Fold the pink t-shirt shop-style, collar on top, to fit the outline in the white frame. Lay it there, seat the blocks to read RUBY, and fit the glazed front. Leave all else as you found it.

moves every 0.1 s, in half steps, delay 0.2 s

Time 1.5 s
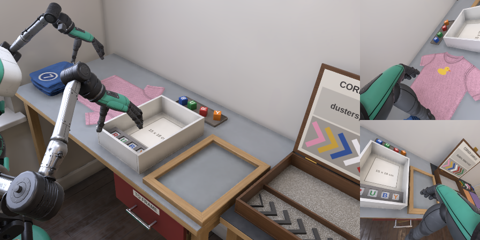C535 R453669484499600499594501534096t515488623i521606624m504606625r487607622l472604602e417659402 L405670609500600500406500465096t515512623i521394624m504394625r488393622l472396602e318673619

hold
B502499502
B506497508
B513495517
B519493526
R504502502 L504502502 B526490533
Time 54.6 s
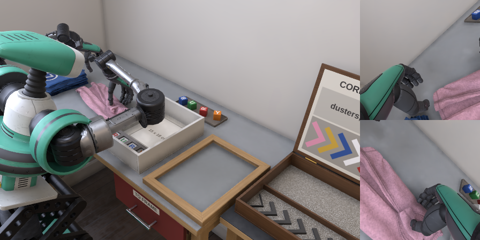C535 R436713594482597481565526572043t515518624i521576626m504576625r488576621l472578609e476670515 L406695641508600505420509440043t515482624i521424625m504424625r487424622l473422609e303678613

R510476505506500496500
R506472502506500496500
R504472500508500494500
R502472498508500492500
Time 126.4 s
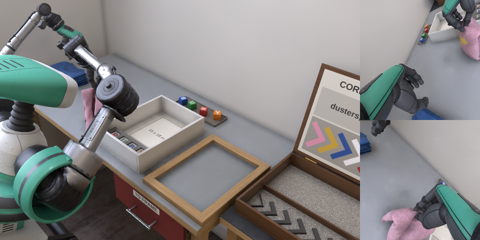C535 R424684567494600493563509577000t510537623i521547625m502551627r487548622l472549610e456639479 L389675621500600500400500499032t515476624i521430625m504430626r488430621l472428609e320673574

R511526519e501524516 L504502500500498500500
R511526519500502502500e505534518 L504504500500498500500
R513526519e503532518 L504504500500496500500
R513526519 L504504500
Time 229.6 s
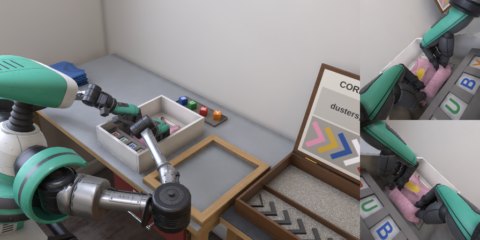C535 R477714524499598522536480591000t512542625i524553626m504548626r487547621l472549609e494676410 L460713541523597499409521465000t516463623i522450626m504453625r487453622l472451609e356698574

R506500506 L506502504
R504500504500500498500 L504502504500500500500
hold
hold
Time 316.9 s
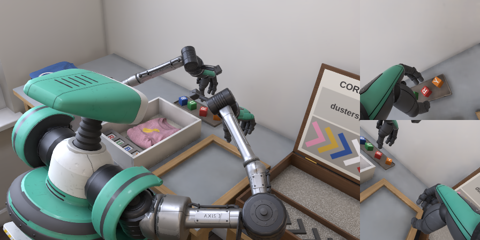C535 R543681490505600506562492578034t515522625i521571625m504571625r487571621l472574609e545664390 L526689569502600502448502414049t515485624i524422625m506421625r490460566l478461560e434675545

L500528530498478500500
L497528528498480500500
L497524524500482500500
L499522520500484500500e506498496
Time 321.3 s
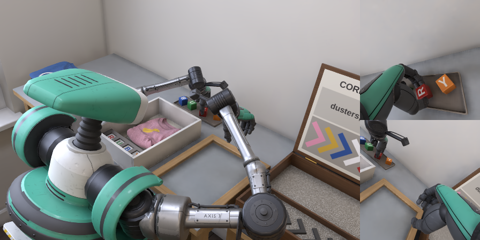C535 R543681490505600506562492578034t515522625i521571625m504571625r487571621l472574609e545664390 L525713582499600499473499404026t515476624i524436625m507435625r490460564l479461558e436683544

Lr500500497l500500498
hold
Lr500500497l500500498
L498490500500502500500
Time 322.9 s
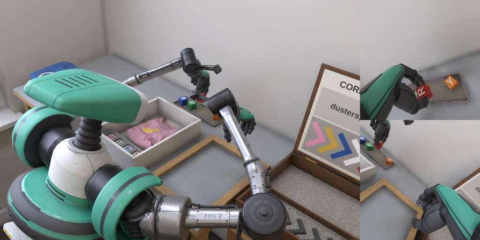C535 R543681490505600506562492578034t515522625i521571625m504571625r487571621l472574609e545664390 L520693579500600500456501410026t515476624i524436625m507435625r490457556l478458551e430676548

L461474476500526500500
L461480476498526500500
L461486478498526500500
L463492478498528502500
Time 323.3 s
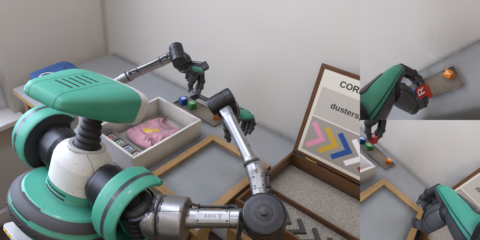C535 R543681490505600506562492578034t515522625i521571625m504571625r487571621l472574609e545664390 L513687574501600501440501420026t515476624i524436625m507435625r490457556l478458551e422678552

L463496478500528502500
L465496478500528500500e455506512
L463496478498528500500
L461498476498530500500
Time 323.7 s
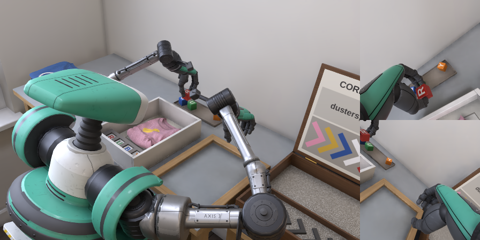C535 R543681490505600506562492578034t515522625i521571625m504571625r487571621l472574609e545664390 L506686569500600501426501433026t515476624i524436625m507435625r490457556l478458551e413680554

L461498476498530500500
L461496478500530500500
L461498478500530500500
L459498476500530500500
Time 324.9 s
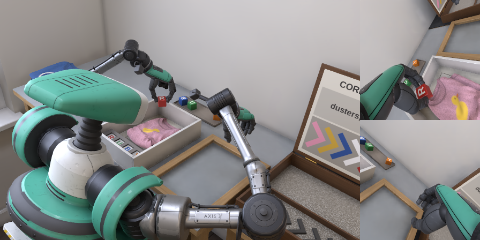C535 R543681490505600506562492578034t515522625i521571625m504571625r487571621l472574609e545664390 L481685555501600501401501489026t516476624i524435626m506435625r490457556l478458551e388685555

L457500474498530500500
L457498474500530500500
L455500472500528500500
L457500472498528502500
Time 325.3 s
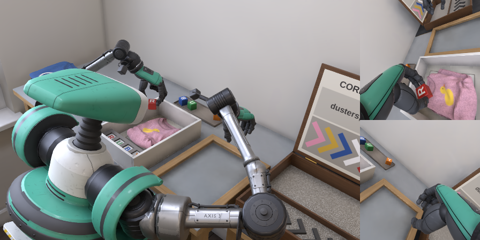C535 R542681490505600506562492578034t515522625i521571625m504571625r487571621l472574609e545664390 L473686549501600501401501511026t516476624i524435626m506435625r490457556l478458551e380685554

L457502472498528502500
L457502472500526502500
L457502474500526500500
L457502474498526500500
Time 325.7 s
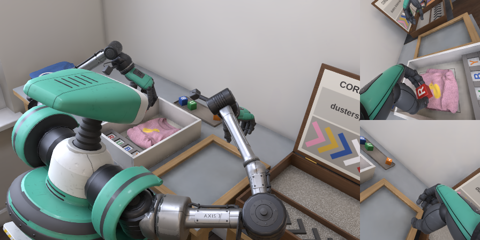C535 R543681490505600506562492578034t515522625i521571625m504571625r487571621l472574609e545664390 L464686544500600501404500529026t516476624i524435626m506435625r490457556l478458551e373685552

L457504474498526500500
L459504474500524500500
L461504474500522502500
L461504474500522502500t500488497
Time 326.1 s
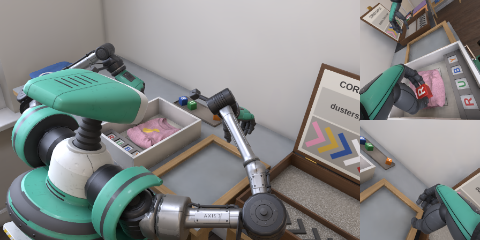C535 R542681490505600506562492578034t515522625i521571625m504571625r487571621l472574609e545664390 L455687538501600501411501546026t516476624i524435626m506435625r490457556l478458551e365683549

L463504476498522500500
L463506478498520500500
L465506478498520500500
L467506480500518500500
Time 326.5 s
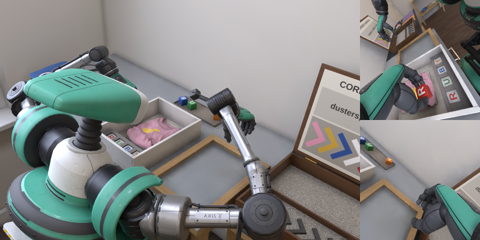C535 R543681490505600506562492578034t515522625i521571625m504571625r487571621l472574609e545664390 L448688533501600500419501559026t515476624i523435626m506435625r490457556l478458551e357680545

L469508480500516502500
L471514481500514502500
L473518481500514500500
L479516487498510500500
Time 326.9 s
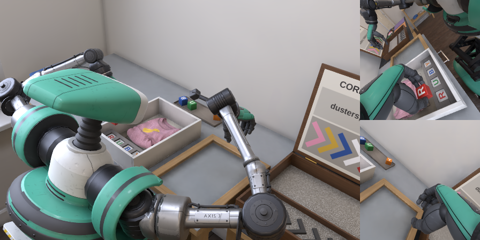C535 R543681490505600506562492578034t515522625i521571625m504571625r487571621l472574609e545664390 L441690529500600501427500568026t515476624i523435626m506435625r490457556l478458551e350673540

L488508493
R500500500
L500500500
hold
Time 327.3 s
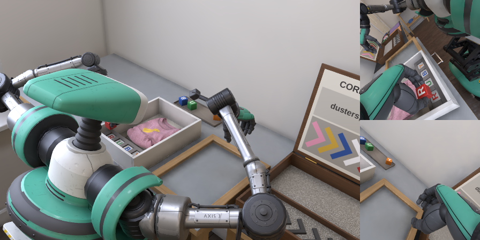C535 R542681490505600506562492578034t515522625i521571625m504571625r487571621l472574609e545664390 L439692527500600500430500571026t515476624i523435626m506435625r490457556l478458551e345668536

hold
L498500498502500502500
L498500498504500502500
L498502498506500504500
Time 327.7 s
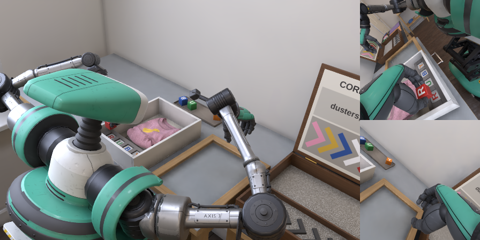C535 R542681490505600506562492578034t515522625i521571625m504571625r487571621l472574609e545664390 L439692527500600500430500571026t515476624i523435626m506435625r490457556l478458551e346668536

L500504498506498506500
L500508496506498506500
L500512496506498506500
L498512496504500506500
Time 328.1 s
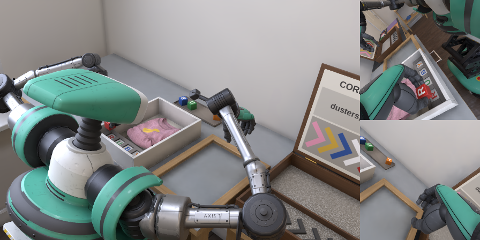C535 R543681490505600506562492578034t515522625i521571625m504571625r487571621l472574609e545664390 L438693527497600504429495570026t515476624i523435626m506435625r490457556l478458551e347670538

L500512498504500504500
L500510498504500504500
L500510498
L500512498
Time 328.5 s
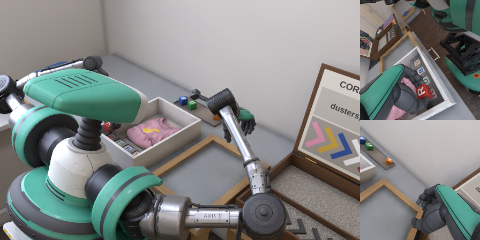C535 R542681490505600506562492578034t515522625i521571625m504571625r487571621l472574609e545664390 L438696527493599507429490570026t515476624i523435626m506435625r490457556l478458551e348672539

L500512500502500502500
L500512500
L502512500
L500510500
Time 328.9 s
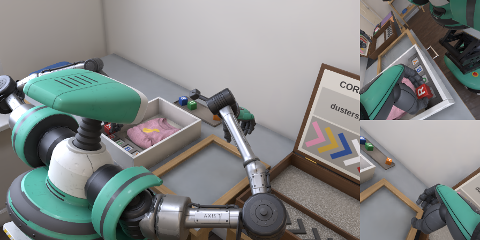C535 R542681490505600506562492578034t515522625i521571625m504571625r487571621l472574609e545664390 L438698527492599509429488570026t515476624i523435626m506435625r490457556l478458551e348672539

L500506498
hold
hold
hold
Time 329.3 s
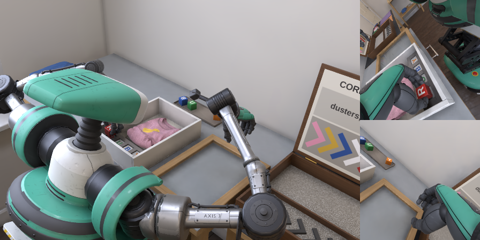C535 R542681490505600506562492578034t515522625i521571625m504571625r487571621l472574609e545664390 L438700526492599509429488570026t515476624i523435626m506435625r490457556l478458551e348671538

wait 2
L500500500
L498502502502500502500
L498506502
L498506500
L498506500
L500504500
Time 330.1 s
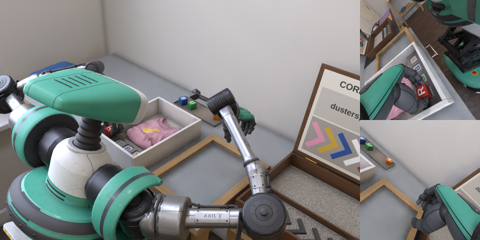C535 R543681490505600506562492578034t515522625i521571625m504571625r487571621l472574609e545664390 L438701527491599509430487570026t515476624i523435626m506435625r490457556l478458551e348671538

L500506500i500507498m500505499
L500506498
L500506498
L500504500
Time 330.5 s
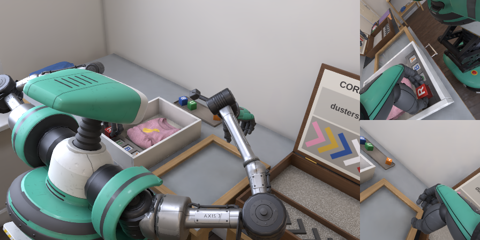C535 R543681490505600506562492578034t515522625i521571625m504571625r487571621l472574609e545664390 L438702527491599509430487570026t515476624i524436626m506435626r490457556l478458551e347670538

L500506500
L498506500
L500498500
hold
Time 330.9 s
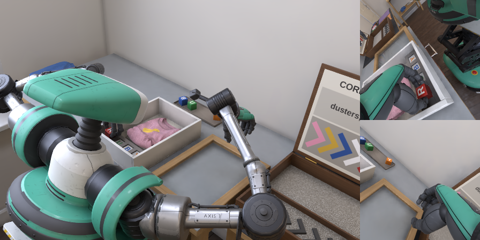C535 R543681490505600506562492578034t515522625i521571625m504571625r487571621l472574609e545664390 L438703527491599510430487570026t515475624i525436626m506435626r490457556l478458551e347670538

hold
hold
hold
hold
hold
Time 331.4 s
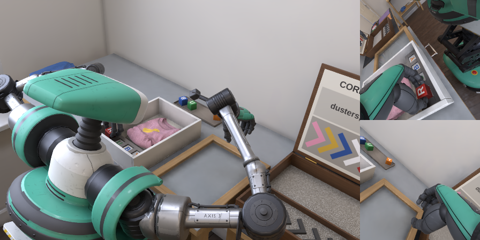C535 R542681490505600506562492578034t515522625i521571625m504571625r487571621l472574609e545664390 L438702527491599509430487570026t515475624i525436626m506435626r490457556l478458551e347670538

L500500498
L502498496t502488498
hold
L502498498
L502500498
L502502498
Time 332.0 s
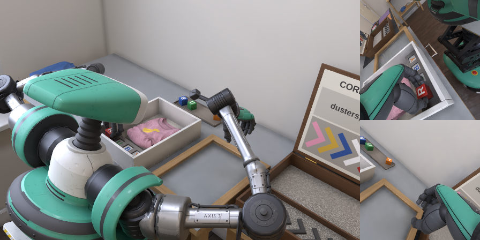C535 R543681490505600506562492578034t515522625i521571625m504571625r487571621l472574609e545664390 L439702526491599509430487570026t515476624i525436626m506435626r490457556l478458551e348671538

L500504498
L500504500
L500504500
L500506500
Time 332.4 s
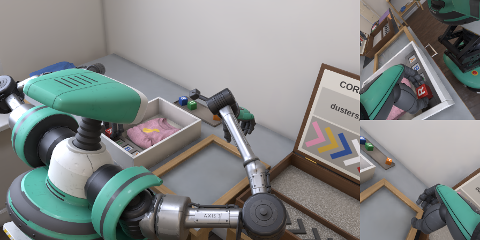C535 R542681490505600506562492578034t515522625i521571625m504571625r487571621l472574609e545664390 L439703526491599510429487570026t515476624i525436625m506435626r490457556l478458551e348671538

L500498500
hold
hold
L500500498
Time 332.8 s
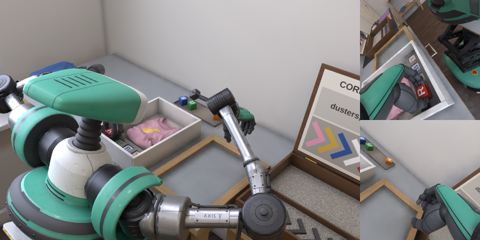C535 R542681490505600506562492578034t515522625i521571625m504571625r487571621l472574609e545664390 L439703526491599509430487570026t515476624i524436625m506436626r490457556l478458551e348671539

hold
hold
hold
L500500500
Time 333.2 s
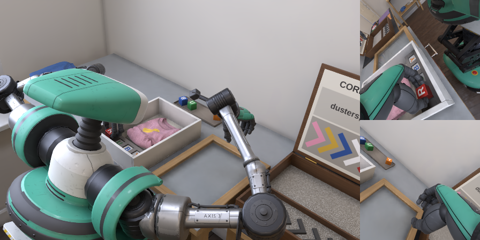C535 R542681490505600506562492578034t515522625i521571625m504571625r487571621l472574609e545664390 L439703526491599510429487570026t515476624i524436625m506436626r490457556l478458551e348671539

hold
L498502500
hold
hold
hold
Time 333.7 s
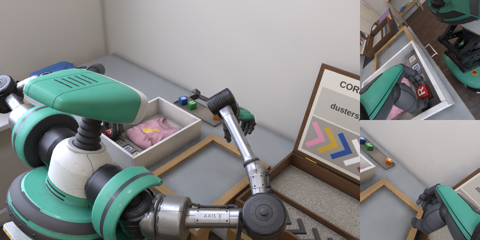C535 R543681490505600506562492578034t515522625i521571625m504571625r487571621l472574609e545664390 L439703526491599510429487570026t515476624i524436625m506436626r490457556l478458551e347670538

Lt501493499i499503499m500502499
Lt501500500i500500501m500501500
Lt500501500i500499500m500499500
Lt500501500i500498500m500498500
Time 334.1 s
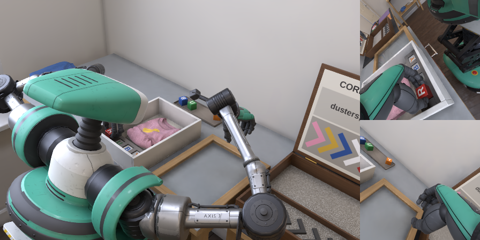C535 R543681490505600506562492578034t515522625i521571625m504571625r487571621l472574609e545664390 L439703526491599509430487570027t515477624i524436625m506435625r490457556l478458551e347670538

Lt500502500m500497500
Lt500502500i500497500m500497500
Lt500503500i500497500m500497500
hold
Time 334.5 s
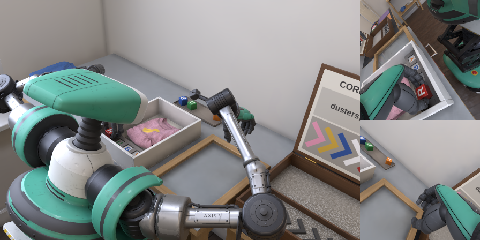C535 R542681490505600506562492578034t515522625i521571625m504571625r487571621l472574609e545664390 L438703526491599509430487570032t515479625i524434626m506433626r490457556l478458551e347670538

hold
Lt500499500i500497500m500497500r500502504l501502503
Lt500497500r500501503l501503504
Lr500502506l500501503
